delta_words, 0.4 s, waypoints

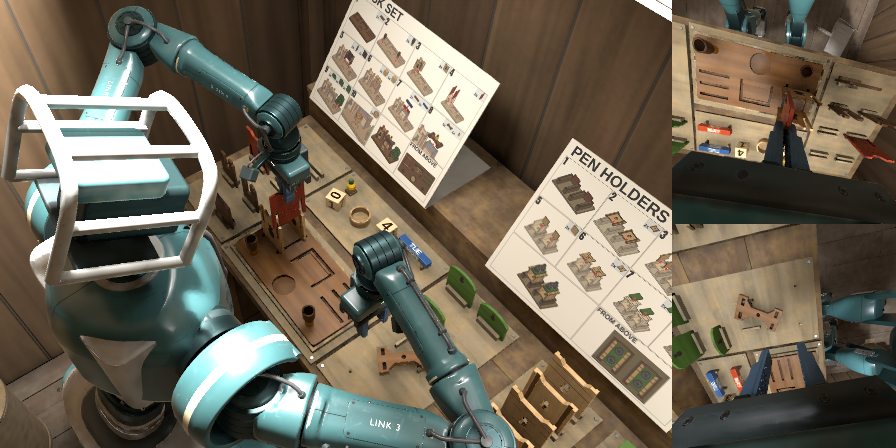R 57 1032 559, 0 100 0, -78 0 -63, 36. L -101 1006 827, 0 100 0, -58 0 81, 5. Base. Camera 1191, 0 80 60, 100 1 0

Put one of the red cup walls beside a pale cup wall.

R right 0 L down 37 close 5 B500500500
